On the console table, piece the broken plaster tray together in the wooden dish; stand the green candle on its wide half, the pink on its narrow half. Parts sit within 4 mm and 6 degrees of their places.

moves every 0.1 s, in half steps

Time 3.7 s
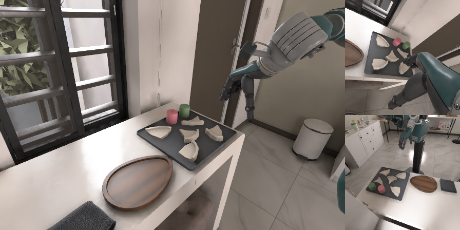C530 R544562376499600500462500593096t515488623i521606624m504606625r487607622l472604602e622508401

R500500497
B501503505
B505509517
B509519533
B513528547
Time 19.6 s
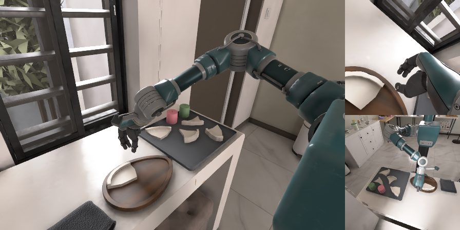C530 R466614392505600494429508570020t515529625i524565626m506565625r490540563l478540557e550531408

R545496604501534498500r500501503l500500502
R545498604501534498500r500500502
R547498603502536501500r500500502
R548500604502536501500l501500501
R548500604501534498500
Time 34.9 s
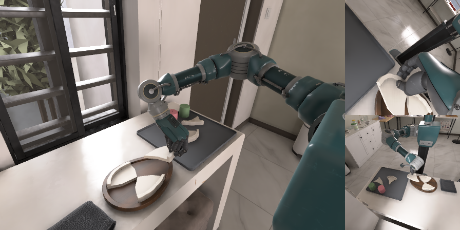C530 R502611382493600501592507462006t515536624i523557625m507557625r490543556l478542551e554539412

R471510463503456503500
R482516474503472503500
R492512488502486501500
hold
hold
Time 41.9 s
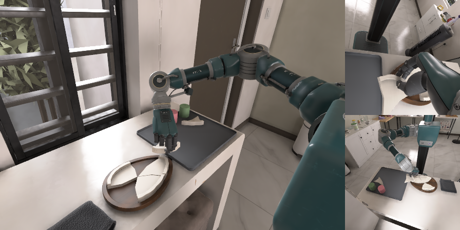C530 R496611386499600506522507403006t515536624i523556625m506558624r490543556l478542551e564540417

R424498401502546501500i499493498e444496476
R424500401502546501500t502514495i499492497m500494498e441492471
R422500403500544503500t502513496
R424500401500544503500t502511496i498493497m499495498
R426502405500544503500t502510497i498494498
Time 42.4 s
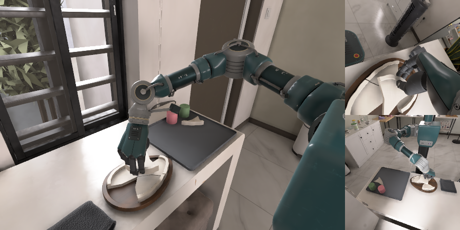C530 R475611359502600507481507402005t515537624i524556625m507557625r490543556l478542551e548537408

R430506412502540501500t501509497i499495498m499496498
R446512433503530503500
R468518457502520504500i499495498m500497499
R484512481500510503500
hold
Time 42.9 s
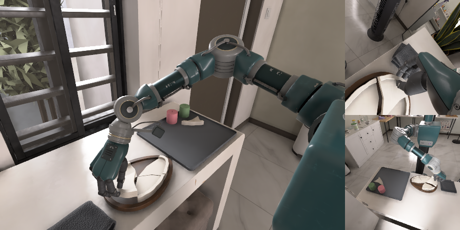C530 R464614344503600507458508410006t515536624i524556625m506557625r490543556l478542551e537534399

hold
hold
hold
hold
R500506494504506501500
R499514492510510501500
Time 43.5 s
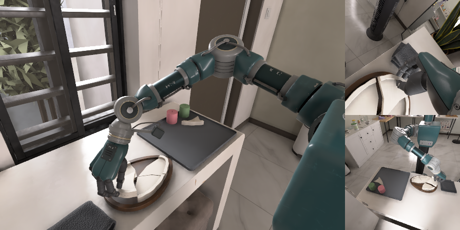C530 R463615344503600508456508410006t515536624i524556625m506558625r490543556l478542551e537534398

R501518493
R500522497
R503520503
R505516504
R503512503
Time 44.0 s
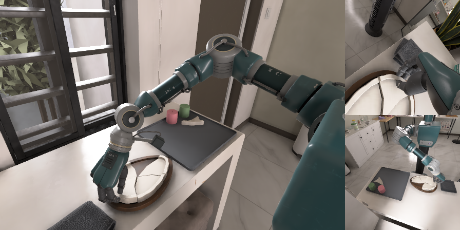C530 R464620344503599511454511412006t515536624i524556625m506558625r490543556l478542551e535534397

R501510498
R501506498
Rt502507498i499496499
R501500498t501502500i500499500m500499500
R500500497500502500500t500499500i500501500m500501500
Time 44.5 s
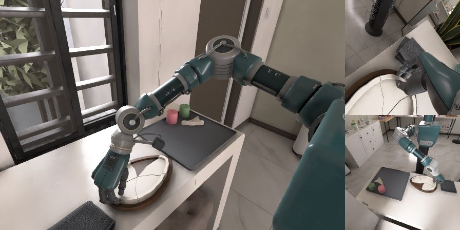C530 R464622345503599511454511412006t515536624i524557625m506558625r490543556l478542551e535535397

Rt500499500i500501500m500502500
Rt500498500i500502500m500502500
Ri500502500m500502500
hold
Ri500502500r500499501l500499501
Rt500499500r500499502l500500503
Rm500501500r500498506l501498505
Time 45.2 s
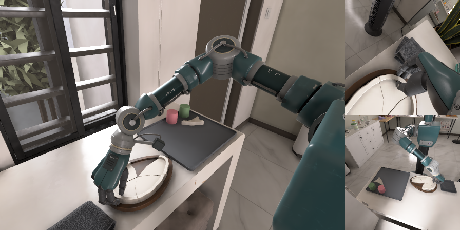C530 R464622345503599511453511412012t515533624i524560625m506560625r490542557l478541552e535535397

Rr500499504l501499503
Rr501497504l501498505
Rr500498503
Rt500497500i500503500m500502500r500499503l500499504
R501496498t500496500i500504500m500504500r500500502
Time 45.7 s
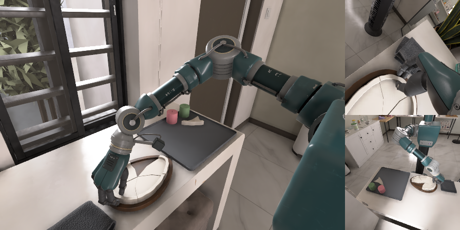C530 R464622345503599511453511412014t515532624i524561625m506562625r490539563l479539559e535535397

R501492498r500500502
R501478498r500501502
R505464504500498500500
R519458530500494500500
R536460559500490500500
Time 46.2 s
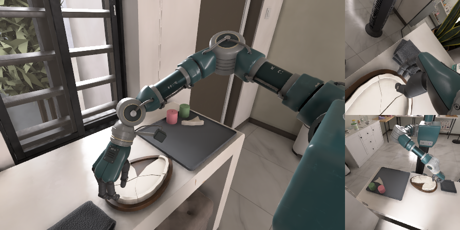C530 R465615347503599511455511411021t515529624i524565625m506565625r490540566l478539560e539531399

R552472584498488499500
R560488596498486499500
R562500600498484499500
R562500600498482499500
R562500600498482499500
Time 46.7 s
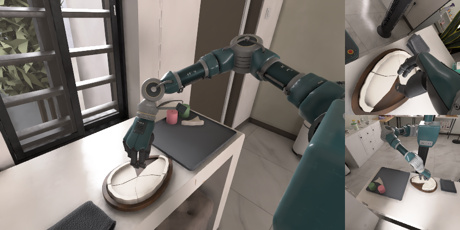C530 R481611374501599510468510406021t515529624i524565625m506565625r490540566l478539560e559535414

R562500600500484497500
R562498603501484498500
R562498603501484498500
R561500601500484497500
R562500600500484497500
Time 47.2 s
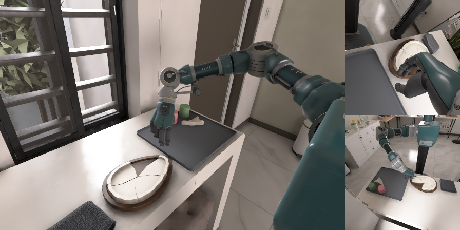C530 R498611402500600509483509402021t515529624i524565625m506565625r490540566l478539560e576539421

R561498601500482500500
R561498601500482500500e526510506
R561500601501484498500e519504503
R562500603501484498500
R561498601500484497500
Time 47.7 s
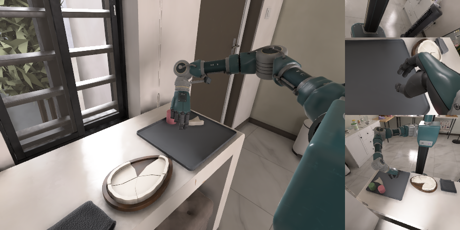C530 R514611431498600508498508400021t515529624i524565625m506565625r490540566l478539560e585542422

R561500601500484497500
R558504599501484498500
R553512589501486498500
R538522561504490498500
R520528532504494498500
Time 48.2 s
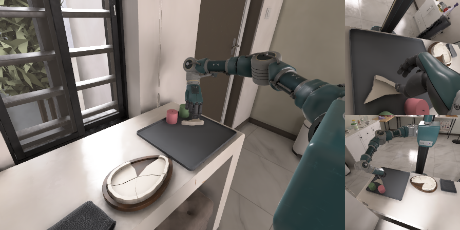C530 R528613454498600507510507401021t515529624i524565625m506565625r490540566l478539560e581547422

R508518512
R502506501501498498500
hold
hold
R500516494
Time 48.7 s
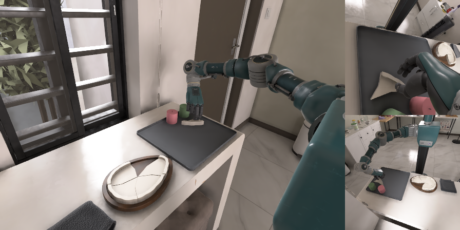C530 R530617457498600508513508401021t515529624i524565625m506565625r490540566l478539560e580549422

R499534492
R499536492
R500526494
R501514496
hold
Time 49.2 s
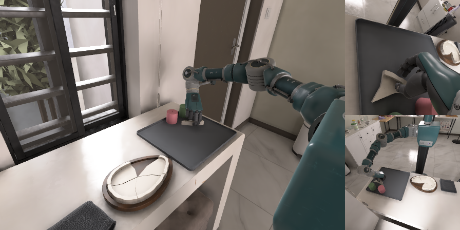C530 R530624456498600508513508401021t515529624i524565625m506565625r490540566l478539560e579553422

hold
Rt501503500i500497500m500498500
Rt500506500i500495500m500496500
Ri500495500m500496500
Rt500506500i500495500m500496500
Rt501507499i500496500m500496500
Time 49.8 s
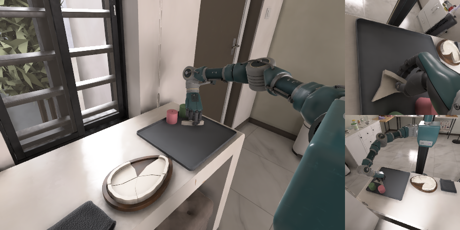C530 R530624457498600508513509401015t514531625i524559625m506561625r490540566l478539560e579552422

R501502496m500496500
Rt501512496i499496498m500497498r500500499l501500499
Rt502519493i498492496m500494496r500500497l501500497
Rt502521492i498491496m500493496
Ri498490497r500500497
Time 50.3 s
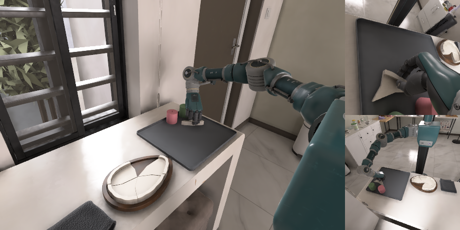C530 R530624457498600508513509401006t515537623i523558625m506558624r490540564l479539557e579553422

Rt503521492i498489496m499492496r500500497l501501497
hold
Ri498488496r500500497
R501498496t502519493i498489496m500493497r500500497l500500498
R501482496
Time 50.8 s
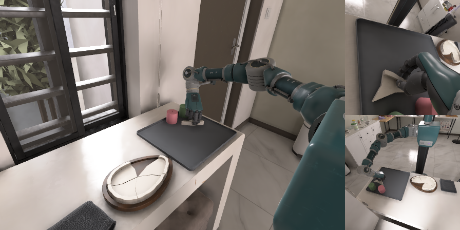C530 R530624456498600508513508401005t515537624i524557625m505558624r490540560l479540554e579553422

R498460493500496500500t502517493i498490496r500501497l500500498
R490440481500480497500t502516494i498491496m500494497l500501498
R477436468498460496500t502515495i499491497m500494498
R467456456498446496500t502514495i499492497r499501499e457468489
R463482451498436493500l500501499e449480486
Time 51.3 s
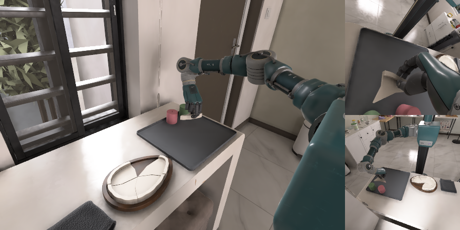C530 R525612451498600507538507408006t514537624i524557625m506558624r490541557l479541552e575545421

R462494449498432493500r500502499
R460498448497432495500t502513495m500494497
R462498446498432496500t502513496m500495498
R463498448498432496500i498493498
R463498448495432496500m499495498
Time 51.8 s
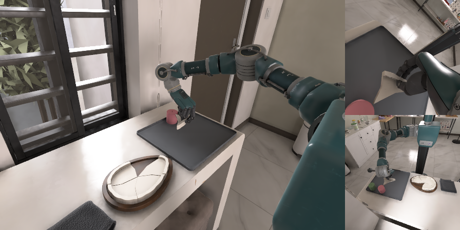C530 R515611437499600505587503450006t515537624i524557625m507558625r490543556l478541551e564542417

R460498448495430496500
R460498448497430497500t502512496
R462498449497432497500t502511496i499493497m500496498e464480480
R463500448497432497500t502510496
R460500448497432500500t502510497i499494497
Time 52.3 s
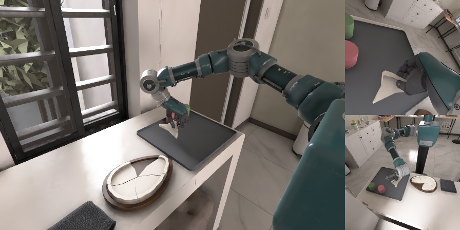C530 R504611424501600501599499513006t515536624i524557625m506558624r490543556l478541551e555537412

R460498448497432500500i499494498
R462498449496432499500t502514496i499493498m499495498
R463500448496432499500t502515495
R462500449497432500500i498491497m500494498
R460498448496432502500t502513496
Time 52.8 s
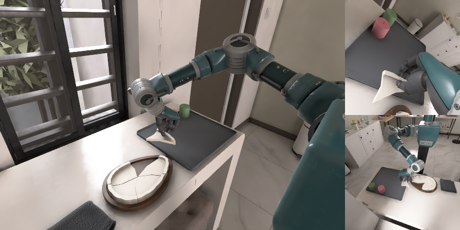C530 R494612410501600498571500571006t515537624i524557625m506558625r490543556l478541551e550533408

R460498448496432502500
R462498449496432502500t502511496i499493497m499495498
R462500449496432502500i499494498m499496498
R462500446495432503500t502510497i499495498e500484494
R462500446495432503500m500497498
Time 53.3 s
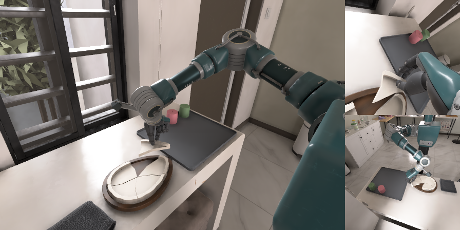C530 R484612398502600496520504598006t515536624i524557625m506558625r490543556l478541551e548529406

R463500451496432505500i499494498
R465504455496438505500t502511497m500496499
R474512465496454502500
R484518476496470502500i498493498
R492512488499486502500
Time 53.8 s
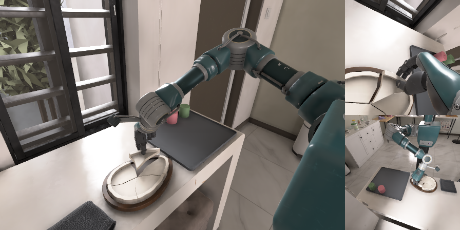C530 R475614386503600493465507593006t515536624i524557625m506558625r490543556l478541551e547530406

Rt502509497i498494498m500496498
Rt502508497i499495498m500497498
Rt501507498m500498499
R501500498t501507498i499496498
R504510501t501509497i499495498m500497499
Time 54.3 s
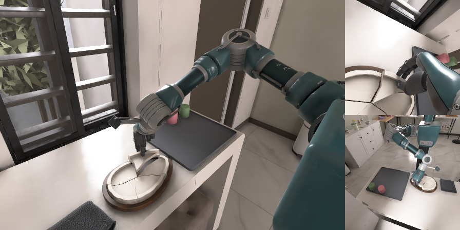C530 R475615386503600493463507593007t515536624i524557625m506558625r490543556l478541551e547530406

R507520504500502503500t502510497r499500500
R506524500t502511496i499494498m499496498
R502522494
R498516493t502511496
R500512494t502512496i499493498m500495498
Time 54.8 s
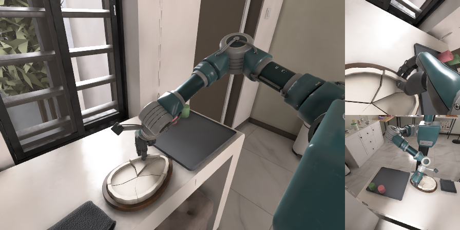C530 R476620386501600493464507593006t515536624i524557625m506558625r490543556l478541551e547533407

R501508496t502514496i499492498
R500504497t501511497i499494498m500496498
R500502497t500503499i499498499m500499499
Rt500499500i499501500m499500500
Rt500498500i500502500m500501500
Rt500498500i500502500m500502500
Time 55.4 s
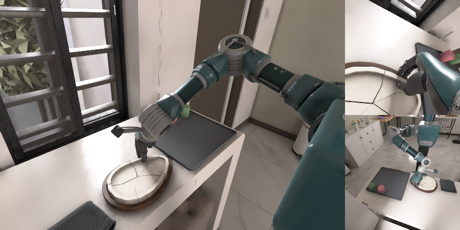C530 R476622386501600493464507593009t515535624i524559626m506559625r490543556l478541551e546534407

hold
hold
Rm500499500
hold
Rt501499500
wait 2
R500496497t500496500i500504500m500504500r500499501l500499501
R500490497i500505500m500505500r501497503
R501476498r500498506l501498505
R502460501t500498500r500499504l501499504
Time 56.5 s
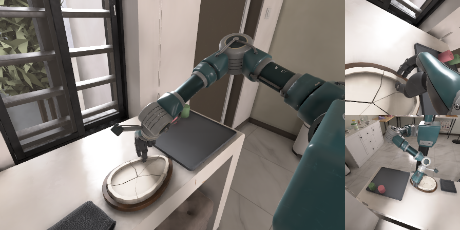C530 R476619386501600493464507593019t515530624i524564626m506564625r490540559l478540552e547533407

R508440515501502498500t500493501i500506500m500507501r500500503
R517428535501504498500t500488501i500511500m500512501r500500502l500501503
R531444566502508501500t500483500i500516500m500517500r500500502l500500503
R544468590502510501500t500482500i500518500m500518500r500500502
R550488605503512500500t500484500i500516500m500515500r500500502e572492530
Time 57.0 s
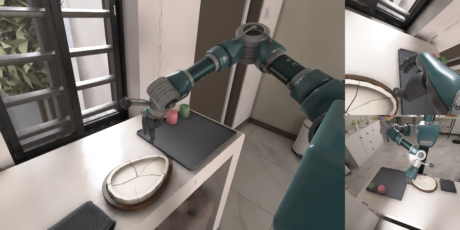C530 R481606397501600494468506595046t515517625i524577626m506578625r490540563l478540558e560526412

R552494609503512500500r500500502l500500501
R551498606503512500500r500500502
R553498608504512498500
R552498609504510498500r500500501l501499501
R553498611504512501500
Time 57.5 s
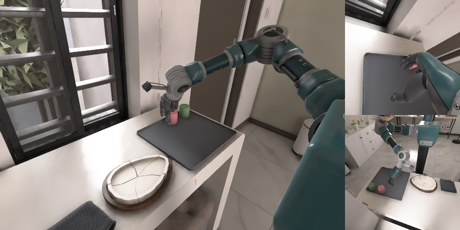C530 R495605427501600496479504598072t515503625i524590626m506590626r490540566l478540559e579527418

R554498609504512501500
R553498608503512500500e549528513
R552498609503512500500e545534512
R552500609504512501500e536524507
R550502605504512501500
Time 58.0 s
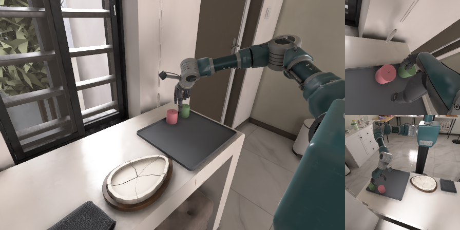C530 R510605461500600499491501600072t515503625i524590626m506590626r490540566l479539560e592533421

R546502597504510501500
R536510572503508500500
R523514543503506500500
R510510519
hold
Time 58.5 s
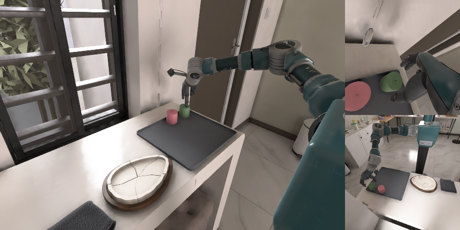C530 R519608479500600500497500600072t515503625i524591626m506590626r490540566l479539560e594537422

hold
hold
hold
R498520496
R497542495500500503500
R497548495
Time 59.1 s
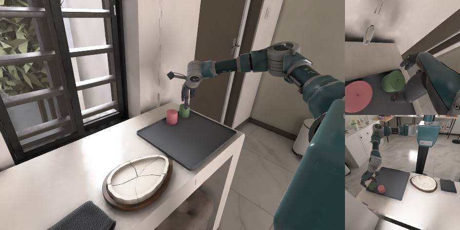C530 R518612479499600500497500600072t515503625i524591626m506590626r490540566l479539560e594539423

R501536496
R501518496
hold
R500498497
Ri500499500m500497500
Rt500505500i500493500m500492500
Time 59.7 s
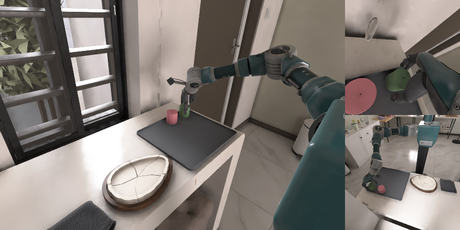C530 R518617479499600500497499600072t515503625i524590626m506590626r490540566l479539560e593541423

Rt500509500i500489500m500488500
Ri500489500m500488500
Rt500509500i500490500m500495500
Rt500508500i500495500
Rt500501499i500499499m500498499
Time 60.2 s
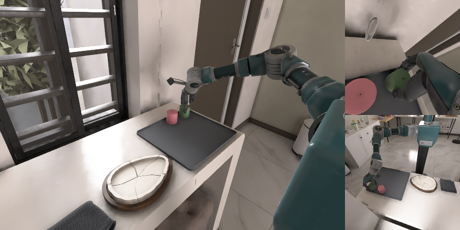C530 R518617479499600500497500600049t515513625i524577626m506578626r490540566l479539560e593541423

Rt501508499i499496499m500493498r500501498l500501498
Rt501515497i499491498m500489497r500500497l501500497
Rt501518498
Rt501520497i499489499m500488498r500500497l501500497
Rt501520497r500500497
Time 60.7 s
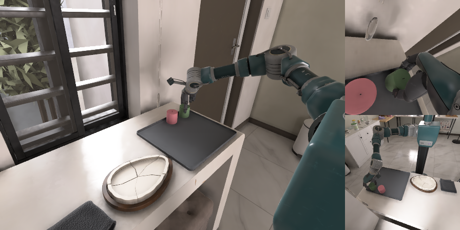C530 R518617479499600500497500600046t515514624i524575625m506576625r490540563l479539557e593541423

Rl500500498
Rt501519497r500500497l500500498
Rt500517497i499492498m500491497l500500498
R500496497t500514498i499493499m500492498r500501497l500501498
R500480497t500513498i499494499m500493498l500501498
R500456494
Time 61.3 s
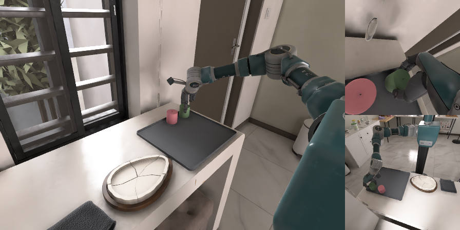C530 R518616479499600500497500600047t515513624i524575625m506575626r490541558l479540553e593541423

R498430487r499501498l500501499
R492416475i500494499l500501499e505462494
R479424448t500515498
R465444421r500502499l500501499
R458470401
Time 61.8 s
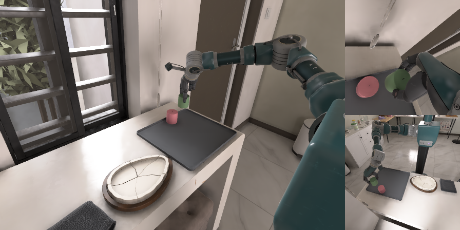C530 R514598468498600501497499600047t515513624i524575625m506575626r490542556l478541551e595532421

R456490392t501514499m500492498
R452498386
R454498385e450482491
R454500385
R454500387
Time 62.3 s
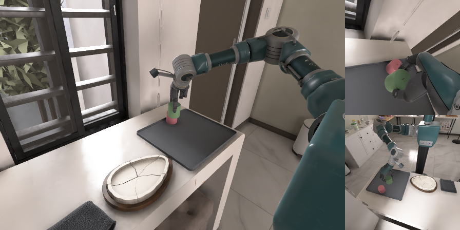C530 R502597438498600501497499600047t515513625i524575625m506575626r490543556l478542551e584527419

R454498387
R454498387498500499500
R454500385
R452498386e419488468
R454498387e417488461
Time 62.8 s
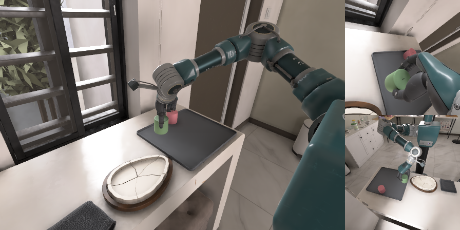C530 R489597408499600500497500600047t515513625i524575625m506575626r490543556l478542551e564524413

R454498387
R454498387
R454498387
R454500387
R454502387
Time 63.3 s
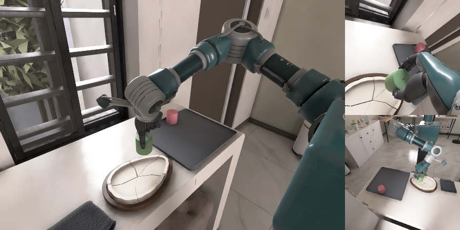C530 R477597378499600500497500600047t515513625i524575625m506575626r490543556l478542551e541524399

R457514396
R463530408500498500500e435550450
R477540441e455568475
R489540473e479566498
R498524493
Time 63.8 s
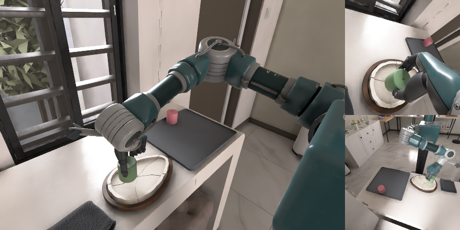C530 R468605358500600500496500600047t515513625i524575625m506575626r490543556l478542551e527536388

hold
hold
hold
hold
hold
R503500500
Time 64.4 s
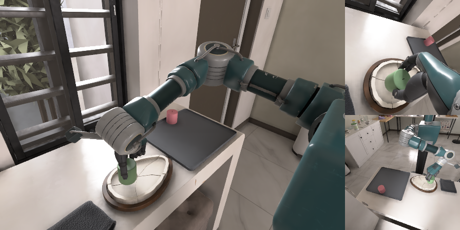C530 R468606358499600500496500600047t515513625i524575625m506575626r490543556l478542551e527537388

hold
hold
hold
R502516501e499524504
R502530504e499548510
R502532504e501552511
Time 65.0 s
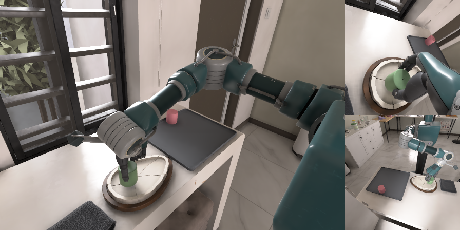C530 R469610359500600500496500600047t515513625i524575625m506575626r490543556l478542551e527542390

R502526501e499536504
R501516498t502513498i499494499e499528502
R500506497t501510499i499496499m500495499e502524504
Rt500503500i500499500m500498500e500512500
Rt500499500i500501500m500501500
